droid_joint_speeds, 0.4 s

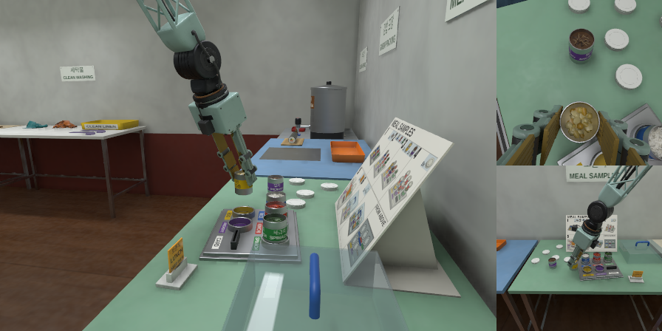R joints -29 31 114 0 10 1, 749 402 959, 37 21 -91, 48 -88 -1, 50. Torso joints 65. Base. Camera 493 -476 1205, 29 93 -23, 95 -30 -2

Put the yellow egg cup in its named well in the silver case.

[0.16, -0.13, 0.28, -0.05, -0.14, 0.01, 0.77, 0.000, 0.000, 0.000, 0.000]
